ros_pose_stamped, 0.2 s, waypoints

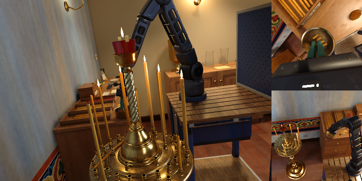R 649 115 65, 24 10 -97, -45 -87 -20, 7. Camera 508 1255 478, 3 -96 -27, -99 0 -14
pose: {position: {x: 0.6487, y: 0.1153, z: 0.0649}, orientation: {x: -0.962, y: 0.241, z: -0.105, w: 0.077}}
gripper: {position: 0.0067}

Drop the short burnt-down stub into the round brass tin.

pose: {position: {x: 0.6479, y: 0.1148, z: 0.0587}, orientation: {x: -0.962, y: 0.241, z: -0.106, w: 0.077}}
gripper: {position: 0.0217}
